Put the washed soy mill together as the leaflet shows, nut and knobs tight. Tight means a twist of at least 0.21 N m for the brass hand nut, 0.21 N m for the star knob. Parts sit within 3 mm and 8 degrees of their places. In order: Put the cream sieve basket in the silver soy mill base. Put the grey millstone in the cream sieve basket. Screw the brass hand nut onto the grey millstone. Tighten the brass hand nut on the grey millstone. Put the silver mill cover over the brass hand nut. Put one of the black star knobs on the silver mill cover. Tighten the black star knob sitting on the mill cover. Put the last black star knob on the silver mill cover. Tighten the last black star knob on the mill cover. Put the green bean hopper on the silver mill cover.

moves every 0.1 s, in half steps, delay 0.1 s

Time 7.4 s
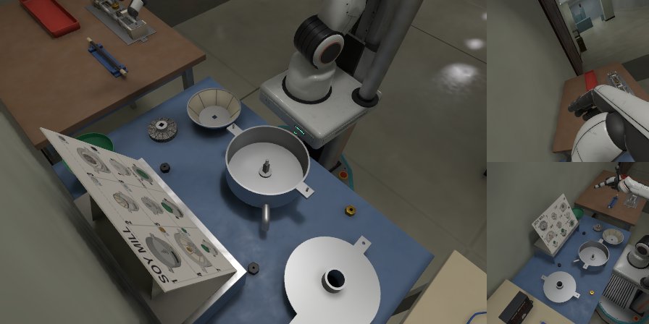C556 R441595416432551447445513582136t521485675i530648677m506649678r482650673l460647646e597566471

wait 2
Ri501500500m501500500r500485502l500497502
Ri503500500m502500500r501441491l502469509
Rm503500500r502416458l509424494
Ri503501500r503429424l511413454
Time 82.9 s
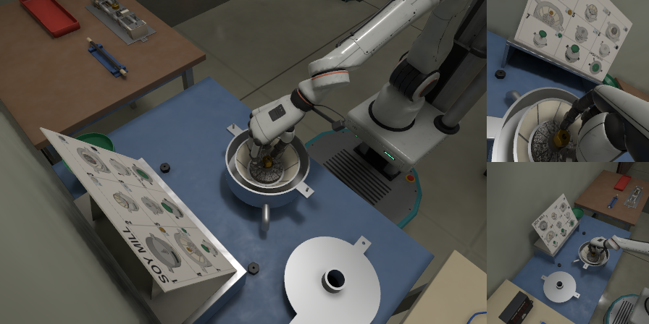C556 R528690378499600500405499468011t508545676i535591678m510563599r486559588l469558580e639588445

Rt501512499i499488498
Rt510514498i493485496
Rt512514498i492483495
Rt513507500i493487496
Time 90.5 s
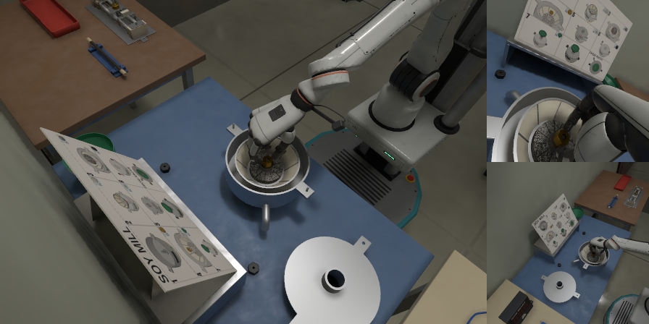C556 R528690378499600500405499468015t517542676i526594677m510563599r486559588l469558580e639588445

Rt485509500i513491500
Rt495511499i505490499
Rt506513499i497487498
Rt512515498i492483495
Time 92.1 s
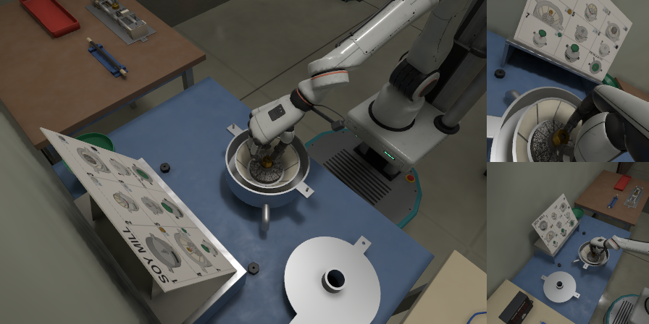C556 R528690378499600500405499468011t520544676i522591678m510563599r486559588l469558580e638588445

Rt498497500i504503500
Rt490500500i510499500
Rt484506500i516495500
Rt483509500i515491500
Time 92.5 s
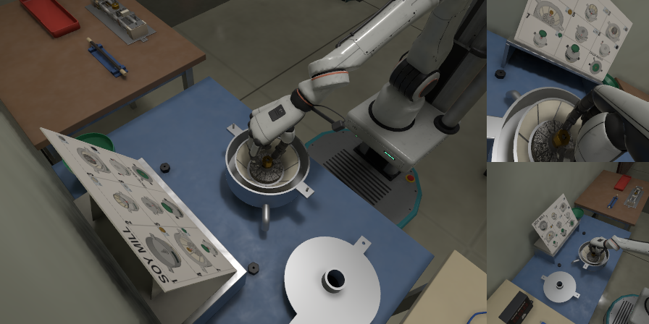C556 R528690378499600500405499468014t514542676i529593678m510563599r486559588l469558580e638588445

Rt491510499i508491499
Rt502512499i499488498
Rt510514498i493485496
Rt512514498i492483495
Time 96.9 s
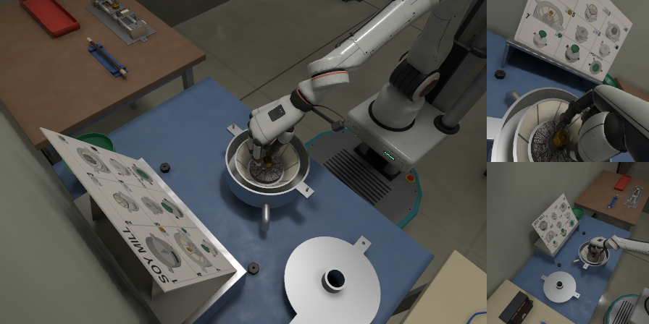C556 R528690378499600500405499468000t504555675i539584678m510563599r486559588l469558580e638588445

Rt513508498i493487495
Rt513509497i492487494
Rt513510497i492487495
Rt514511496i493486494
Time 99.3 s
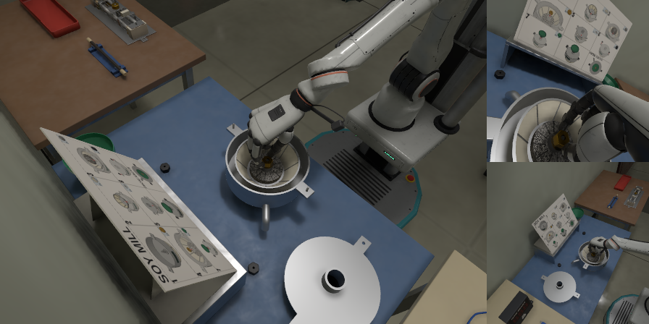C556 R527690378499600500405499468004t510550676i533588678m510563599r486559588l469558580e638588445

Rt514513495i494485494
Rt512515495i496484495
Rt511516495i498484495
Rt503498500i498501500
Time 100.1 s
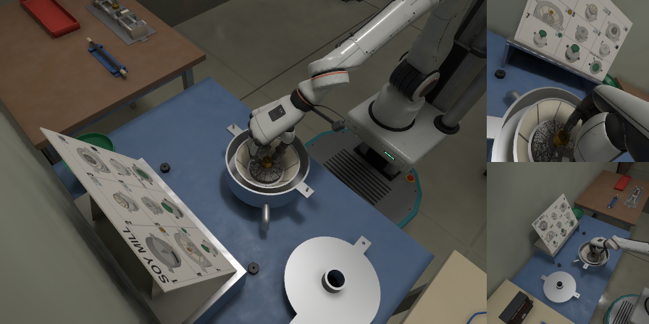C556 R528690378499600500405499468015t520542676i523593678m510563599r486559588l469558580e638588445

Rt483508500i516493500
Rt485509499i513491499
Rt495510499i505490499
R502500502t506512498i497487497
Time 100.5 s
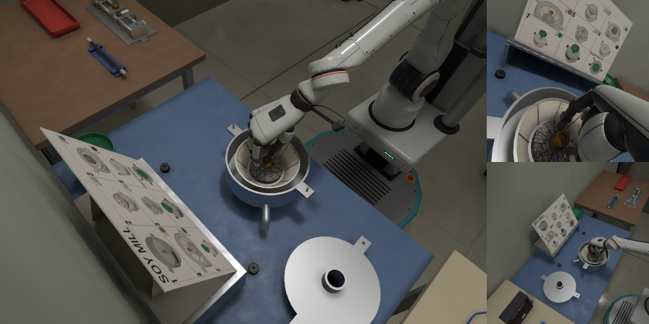C556 R528690378499600500405499468004t501549676i541587678m510563599r486559588l469558580e638588445

Rt512515498i492484496
Rt513508500i492487496
Rt512507500
Rt513507499i493487495
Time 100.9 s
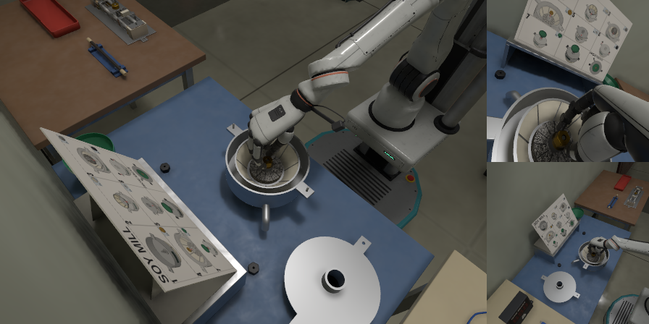C556 R528690378499600500405499468000t505554676i538585678m510563599r486559588l469558580e638588445

Rt514508498i493487495
Rt515509496i492487494
Rt515510496i492486494
Rt514512495i492485494
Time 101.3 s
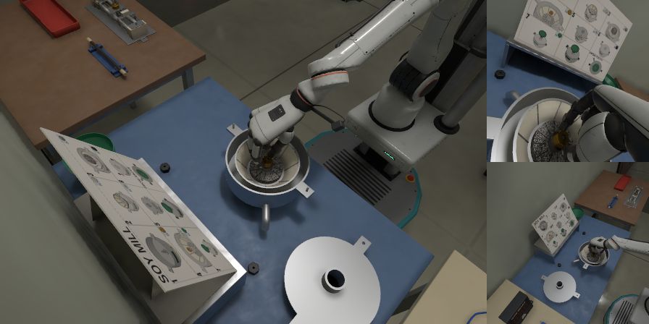C556 R528690378499600500405499468004t511550676i532588678m510563599r486559588l469558580e638588445

Rt514513495i494484494
Ri496484495
Rt507498500i497500499
Rt505496501i498503500
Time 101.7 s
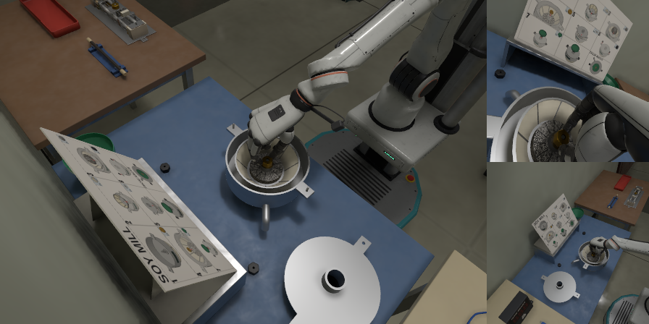C556 R528691378499600500405499468008t516547675i523589678m510563599r486559588l469558580e638588445

Rt505494501i500504500
Rt499497500i504502500
Rt490500500i510499500
Rt484506500i515494500
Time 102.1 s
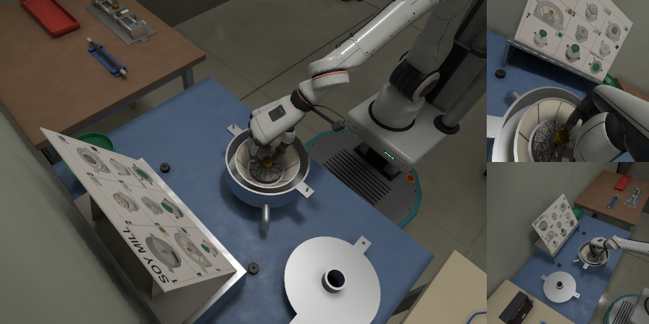C556 R528691378499600500405499468015t519542676i525593678m510563599r486559588l469558580e638588445

Rt484509500i515491500
Rt491510499i508490499
Rt501512499i499488498
Rt510514498i493485496
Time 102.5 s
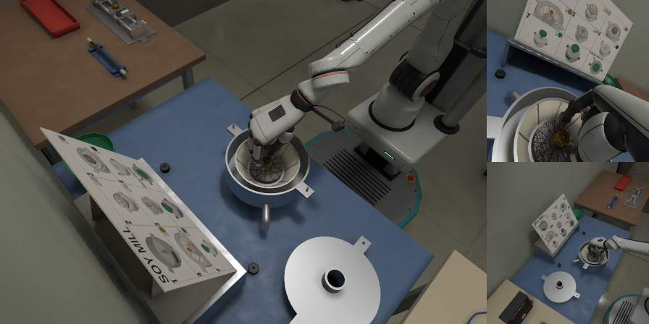C556 R528691378499600500405499468002t502551676i541586678m510563599r486559588l469558580e638588445

Rt512514498i492483495
Rt512507499i493486495
Rt513506499i493487495
Rt513507498i492487495
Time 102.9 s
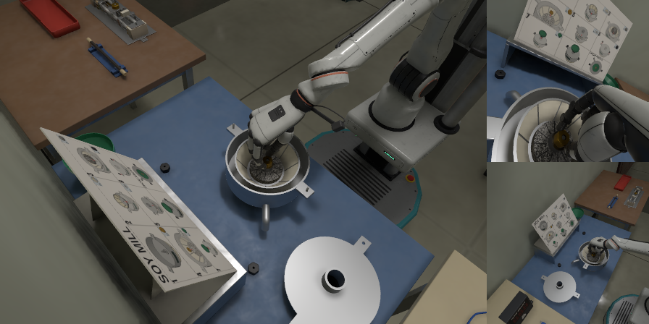C556 R528690378499600500405499468000t505555675i538585679m510563599r486559588l469558580e638588445

Rt515507497i492487494
Rt516508497i492486494
Rt517509497i493486494
Rt517510497i493485495
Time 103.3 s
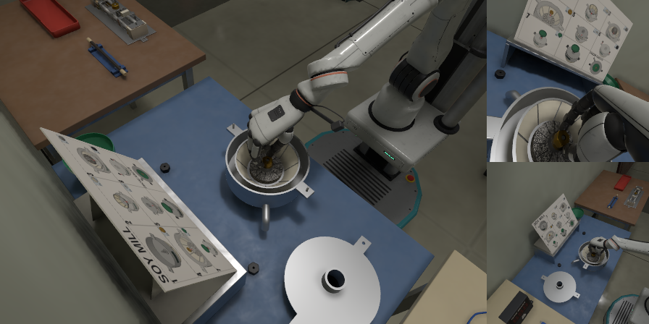C556 R527691378499600500405499467001t508553674i531588678m510563599r486559588l469558580e638588445

Rt516510497i495485495
hold
Rt510505498i500489496
Rt508495500i500500499
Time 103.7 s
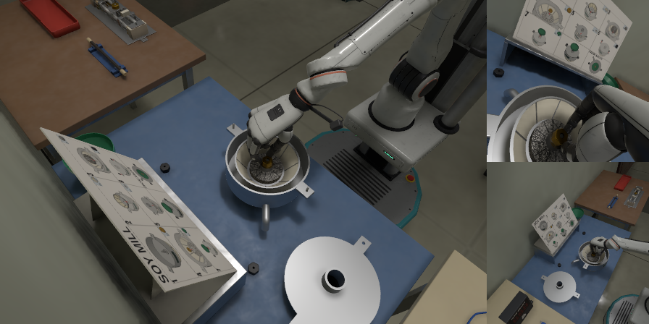C556 R527691379499600500405499468000t513553674i522587677m510563599r486559588l469558580e638588445

Rt508488502i500507501
hold
Ri500503500
hold
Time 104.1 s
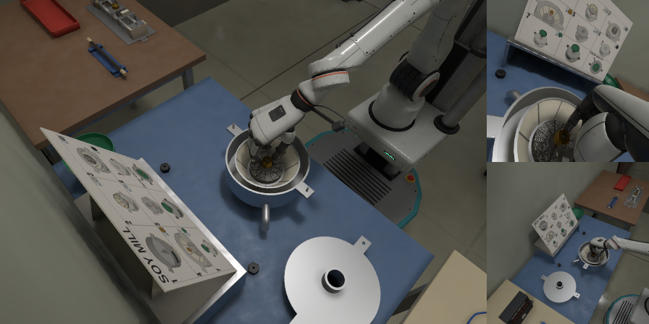C556 R528691378499600500405499468015t521542676i522594678m510563599r486559588l469558580e638588445

Rt500499500
Rt500501500
Rt500499501m500500503r500499502l500499501
Ri499499501m499500503r500500503l501498504
Rt500498501m499500503r500500503l501498504
Rt501504500i500497500m499499504r500499504l501499503
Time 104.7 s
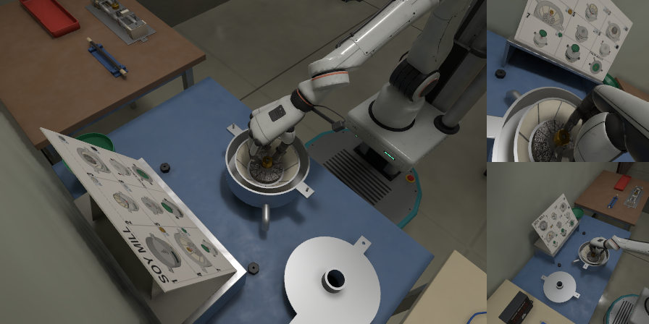C556 R528691378499600500405499468016t521541676i522594678m510563601r486558590l469557581e638588445

R500500498500502500500t501505500i501494500
Rt500505500i500494500l500500501
R502498498500504500500t500501500i499499500
R502498500500504500500t501510497i501491497m500500499r500500498l500500499
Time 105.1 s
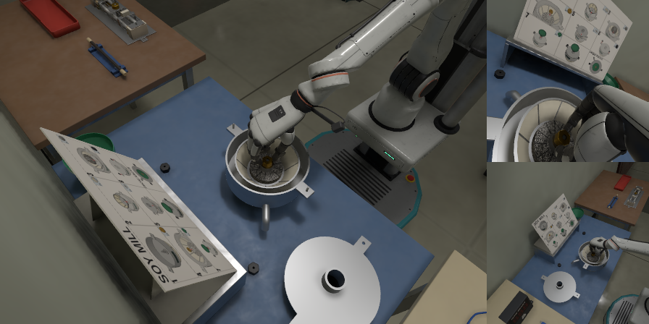C556 R528691378499600500405499469012t521543677i522591679m509561605r486557594l470556584e638588445

R502500500500506500500t503521493i503481493m500500496r500500496l501500496
R500498500500510500500t504529490i505473490r500500496l501501496
R500498500500516500500m500500495r500500496l501501496
R500496500500520500500i504473491m500500495r500500496l501501496
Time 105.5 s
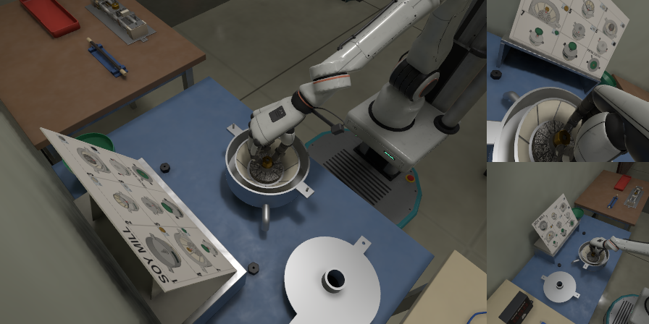C556 R528691378500600500403500474010t521545676i522590678m509562602r486557590l470556581e638588445

R502496500500524500500r500500496
R502498500500526500500t505528491m500500496r500501496l500501497
R500498500500526500500t507528491i504473490m500500496r500501496l500501497
R502498502500526500500
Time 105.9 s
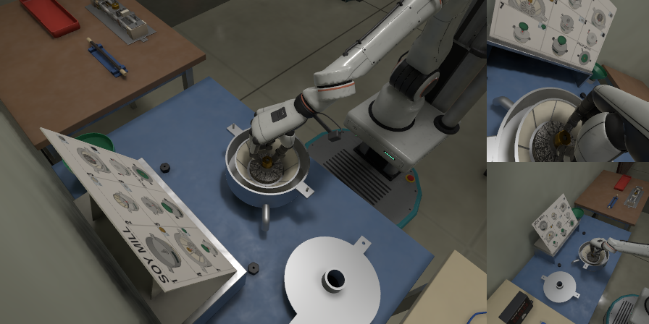C556 R528691377500600499400499490009t517545676i523589678m509562597r486558586l470557577e637588443

R502498502502524500500t510528491m500500496r499501496l500501497
R502498502502524500500t511528491m500500496
R502496498500526500500
R500498496500526500500i503475491m500501497r500502498l500501499
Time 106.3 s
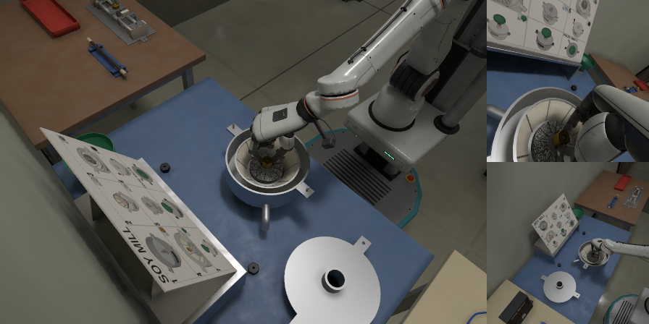C556 R528691378499600500400499509008t517546676i523588678m509562592r486559581l469558574e636588441

R500498494500524500500
R500498494500524500500t512528490m500502499
R500498496500524498500
R500496496500522498500t515527491i504476492r499501499
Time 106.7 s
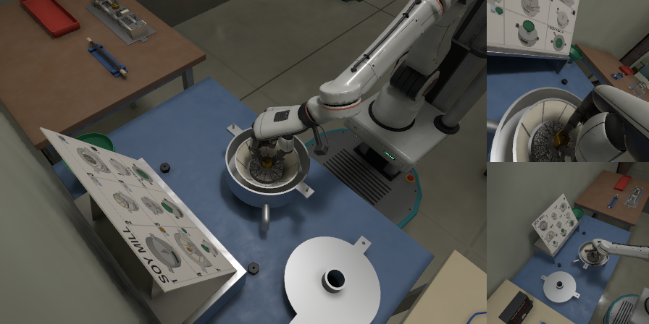C556 R528691378499600499404499528008t515546676i522588677m509563589r486560580l469560573e633589438

R500496496502516500500
R500496494500510500500
R499496492500508500500
R497496492500508500500t515527491
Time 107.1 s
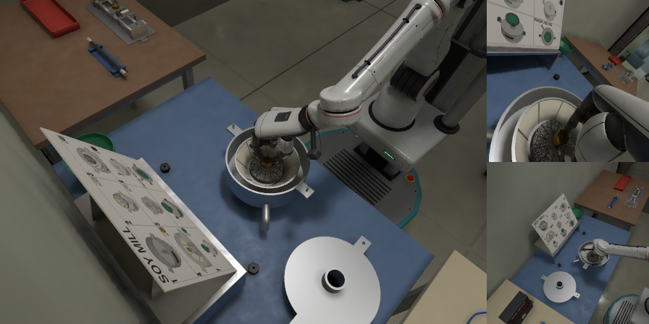C556 R528691378499600500408499540007t516547675i522588677m509564589r485561579l469560572e632590436

R497496492500508500500
R497496492498510500500
R497496490498516500500
R495496490498522500500
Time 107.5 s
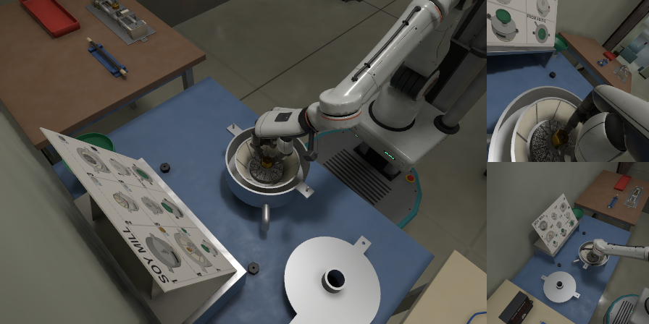C556 R529691379499600500411499546006t516547675i522587677m509564589r485561579l469560572e630591434

R495496490500524500500t508525492i504476491
R495496490500522500500
R495496490500516500500
R497496492498510500500
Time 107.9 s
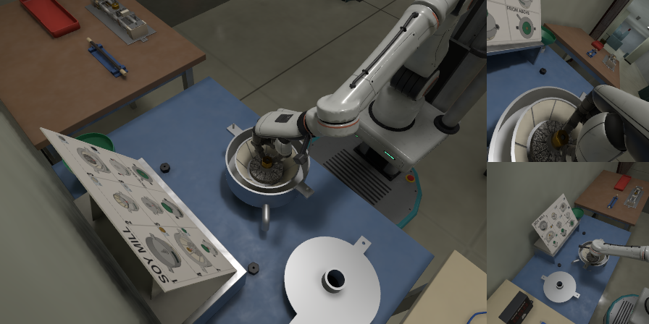C556 R529691378499600500421499561005t512549675i522586677m509564589r485561579l469560572e627592431

R497496492498508500500
R497496492498508500500
R497496492500508500500t514523492
hold
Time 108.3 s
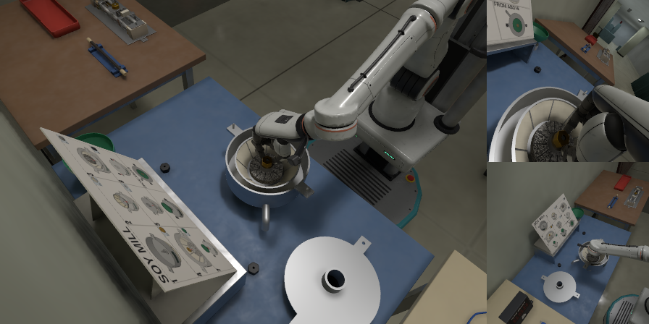C556 R529691378499600500425500567005t510549674i522586677m509564589r485561579l469560572e626593429

R497496492498502500500
Rt516523493
hold
hold
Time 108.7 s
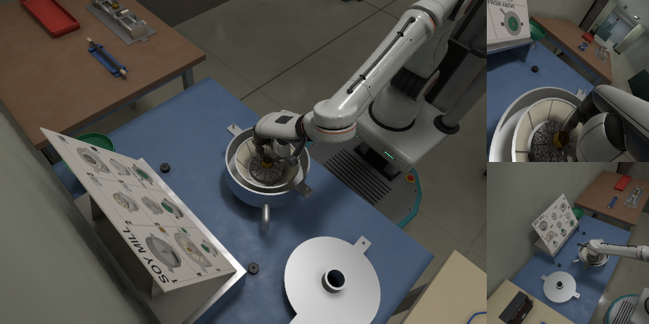C556 R529691378499600500427500569004t510549674i522586677m509564589r485561579l469560572e625593428

R500500500500500500500
Rt517523492
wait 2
Rt515522493i504478492
R495496492498496500500t507510498i502490497
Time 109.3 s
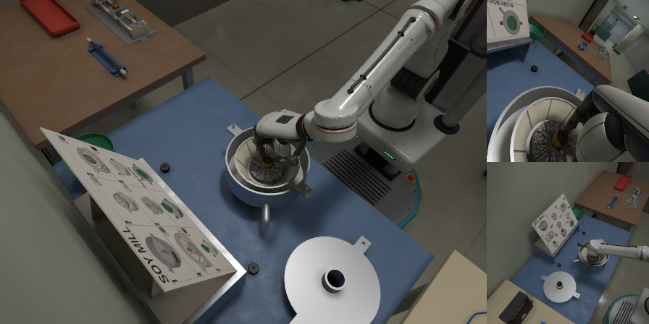C556 R529691379499600500427499569004t512550674i522586677m509564589r485561579l469560572e625593428

R493494490498492500500t499500500i500501500
R493494490t500499500
R495496492500496500500t501499500i500501500
Rt503499500i500500499
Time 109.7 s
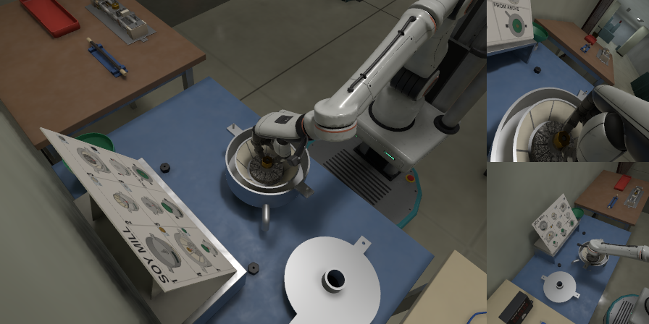C556 R528691377499600500425500566009t509547674i522589678m509564589r485561579l469560572e626593429

Rt503498500i500501500r501500500l499500500
Rt508491501i500507500m500501504r501499502l499500503
Rt511490501i500509500m500498509r501497509l501497507
Rt511491501m500499506r500498507l503495507
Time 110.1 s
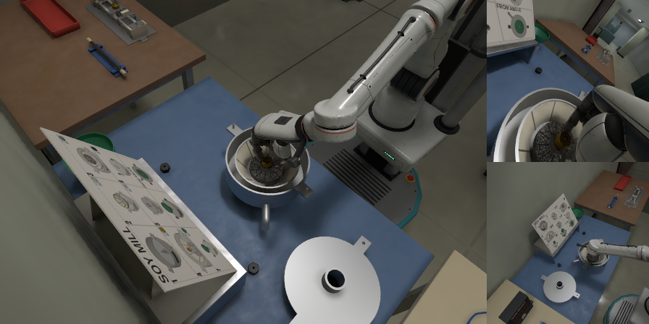C556 R528691377499600500425499566017t514540675i522594678m509564591r486560581l467559574e625593428

R502498502t504497501i499501500m500498509l502497507
Rt501500501m500500508r500498505l500501504
Rm500499507l500501504
Rt500501500m499500503r500498504
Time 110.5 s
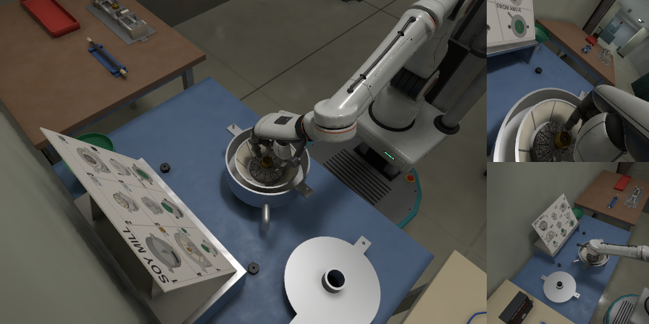C556 R528691377499600500425500566024t521535677i521598678m509562602r486557589l469556582e625593428

Rt500502500m499500502r499501503l501499502
Rt500503499i500499500
Rt500507499i501495499m500500499r500501499l501500498
R500498502498492500500t500499500i500501500m500500501r500500501l501500500
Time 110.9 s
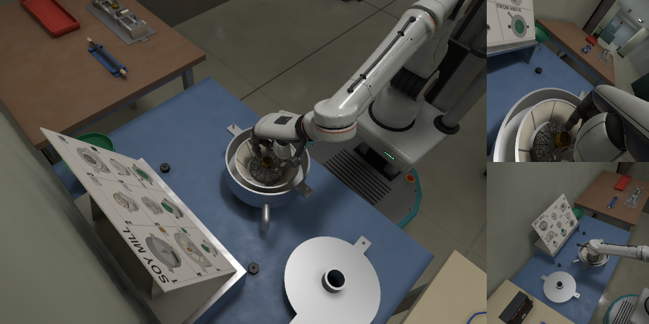C556 R528691377500600500425500566021t522537676i521598678m509562605r486557593l470556585e625593428

R502498502498484500500t500503500i500496500m500500499r500500499l500500499
R502498502500476500500t500497501i499502501m500500502r500500502l500499501
R502498502500470500500t500501500i500499500m500500501r500500501
R502498504500466502500t500497500
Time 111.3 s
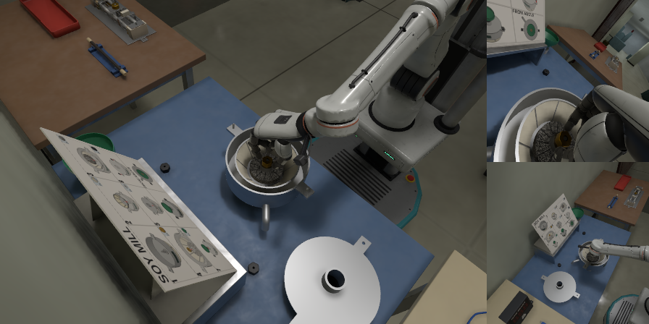C556 R528691377500600500415500552019t521538676i522597678m509561605r486557593l470555584e628592432

R502498504500464502500t500498500i500499500
R502498502498464500500
R500496502498466500500
R500496502498466502500
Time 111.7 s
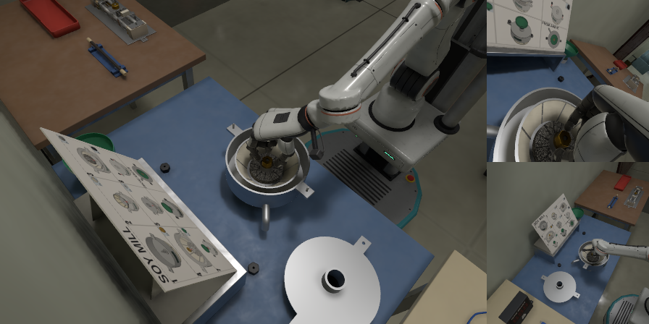C556 R528691377500600500405500530021t521537676i522597678m509561605r486557594l470555584e632590436

R502498502498464502500
R502498502500464500500
R502498502500466500500
R500498502498466500500
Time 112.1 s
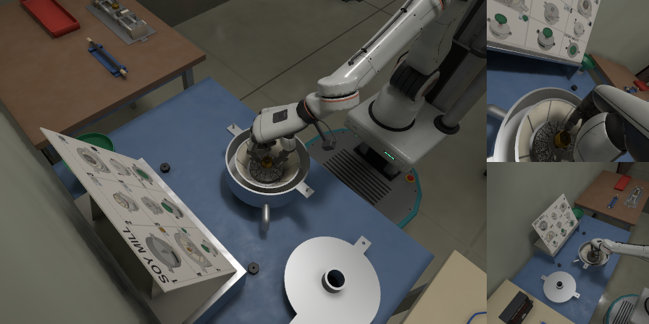C556 R528691377500600501400500504021t521537676i522597678m509561605r486557594l470555584e635589441

R500498504498466500500
R502498504498466500500
R502498502498464500500
R500498502498466500500
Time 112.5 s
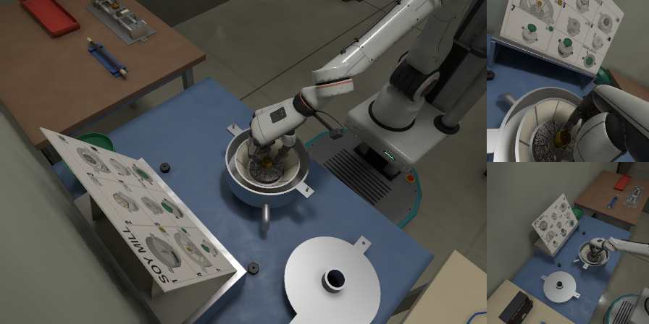C556 R528691377500600501403500477021t521537676i522597678m509561605r486557594l470555584e638588444

R500498502498470500500
R500498502498472500500
R500498502498474500500
R500500502498480500500
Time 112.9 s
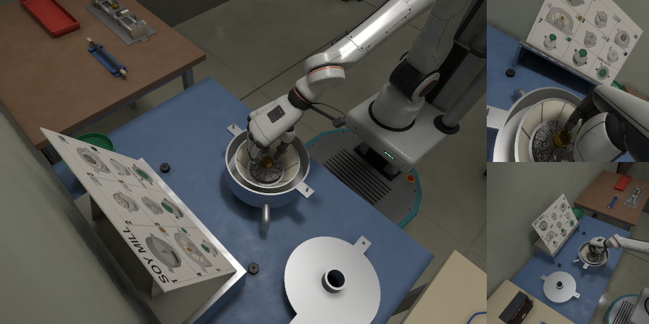C556 R528691377499600501411500455021t521537676i522597678m509561605r486557594l470555584e638588445

R500498502498486500500
R502498500498492500500
hold
hold
